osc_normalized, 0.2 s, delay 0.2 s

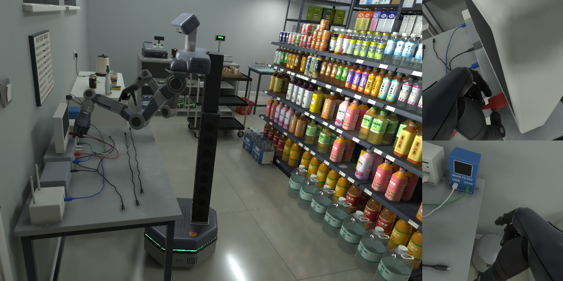R 441 -271 158, 0 34 -94, 100 1 0, 72, tips 15 -12 123, 15 106 124, 6 44 74, -10 40 66, -21 40 59. L 609 251 102, 35 8 -93, 26 -97 2, 16, tips 17 -25 106, 17 -69 108, 6 -43 74, -10 -41 65, -22 -40 58. Base. Camera 8 1782 752, -8 -93 -37, -99 4 10

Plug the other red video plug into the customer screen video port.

[0.000, 0.000, 0.000, 0.000, 0.000, 0.000, -0.50, 0.000, 0.000, 0.000, 0.000, 0.000, 0.000, 0.000, 0.000, 0.000, 0.000, 0.000, 0.000, 0.000, 0.000, 0.000, 0.002, 0.004, -0.004, 0.000, 0.000, 0.000, 0.82, 0.000, -0.032, 0.000, 0.002, 0.031, 0.001, 0.000, 0.000, 0.000, 0.000, 0.000, 0.000, 0.006, 0.007, 0.007, 0.000, 0.000, 0.000]
